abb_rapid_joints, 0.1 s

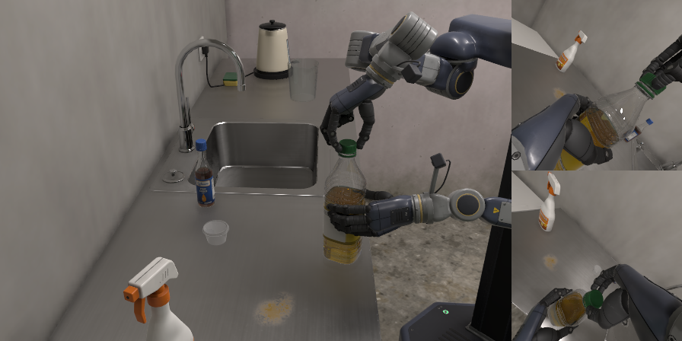R joints 9 113 -78 57 65 -107 76, 606 -90 276, -1 0 -100, 80 -59 -1, 28, tips 16 25 124, 24 68 125, 6 70 125, -10 43 56, -22 42 51. L joints 28 61 -80 86 27 -17 117, 604 -90 140, 13 -98 -17, -99 -13 -1, 74, tips 15 -4 124, 21 -93 125, 4 -93 125, -12 -92 122, -28 -89 109. Torso joints 557. Camera 1326 552 729, -53 -70 -47, -79 62 -4
T_ROB_R: MoveAbsJ [8.6,112.6,-78.1,57.0,64.8,-107.3,76.3], vmax, fine, tool0;
T_ROB_R: g_MoveTo 28.4;
T_ROB_R: Set_thumb [15.6,25.5,123.9];
T_ROB_R: Set_index [23.9,68.2,124.8];
T_ROB_R: Set_middle [5.7,69.6,124.9];
T_ROB_R: Set_ring [-10.0,43.3,55.7];
T_ROB_R: Set_little [-22.0,42.0,50.6];
T_ROB_L: MoveAbsJ [28.0,60.8,-80.5,86.1,26.7,-16.7,117.0], vmax, fine, tool0;
T_ROB_L: g_MoveTo 74.0;
T_ROB_L: Set_thumb [15.2,-3.8,124.4];
T_ROB_L: Set_index [21.0,-92.8,125.5];
T_ROB_L: Set_middle [4.2,-92.9,125.4];
T_ROB_L: Set_ring [-12.2,-92.0,121.5];
T_ROB_L: Set_little [-27.6,-89.1,108.9];
Set_torso [557.5];

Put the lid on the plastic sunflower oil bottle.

T_ROB_R: MoveAbsJ [4.9,112.6,-80.0,52.4,63.2,-111.1,81.2], vmax, fine, tool0;
T_ROB_R: g_MoveTo 15.0;
T_ROB_R: Set_thumb [15.5,27.4,123.4];
T_ROB_R: Set_index [24.0,67.6,124.8];
T_ROB_R: Set_middle [5.7,69.0,124.4];
T_ROB_R: Set_ring [-10.1,43.2,55.5];
T_ROB_R: Set_little [-21.4,41.2,51.3];
T_ROB_L: MoveAbsJ [27.9,60.8,-80.4,86.1,26.8,-16.9,117.1], vmax, fine, tool0;
T_ROB_L: g_MoveTo 58.9;
T_ROB_L: Set_thumb [16.2,-47.0,117.3];
T_ROB_L: Set_index [19.9,-66.0,123.6];
T_ROB_L: Set_middle [4.8,-79.0,124.3];
T_ROB_L: Set_ring [-12.4,-84.7,121.6];
T_ROB_L: Set_little [-27.1,-88.4,109.8];
